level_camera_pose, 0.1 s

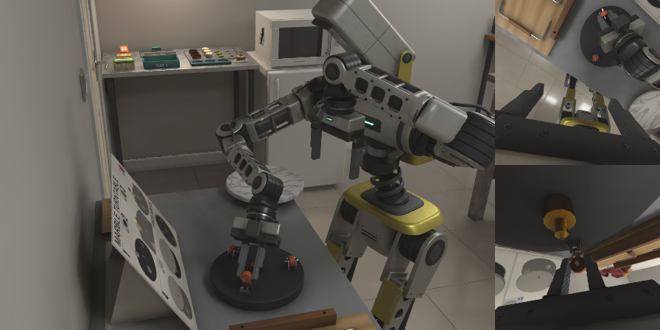R 4 713 944, -22 71 -67, 95 0 -31, 25. L 191 466 1006, 0 100 0, -56 0 83, 110. Base. Camera 788, 0 42 91, 100 0 0
R501678486478571433595500469025 L548616502500600500444500583110 B500500500

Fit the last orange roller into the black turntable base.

R501682485478571433595500469000
